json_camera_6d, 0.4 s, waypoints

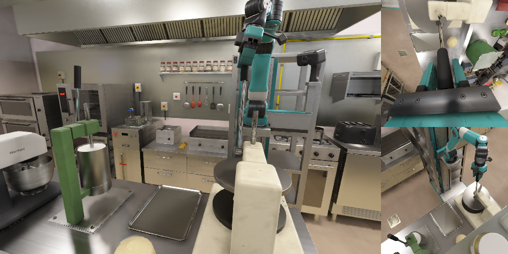R 185 -218 630, -22 97 3, -3 3 -100, 35. Camera 592, 0 -97 -24
{"arm": {"position": [0.185, -0.218, 0.630], "rotation": [0.975, 0.222, -0.023, -0.030, 0.026, -0.999], "gripper": 0.035}}

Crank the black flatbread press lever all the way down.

{"arm": {"position": [0.190, -0.220, 0.649], "rotation": [0.947, 0.303, -0.106, -0.108, -0.011, -0.994], "gripper": 0.035}}
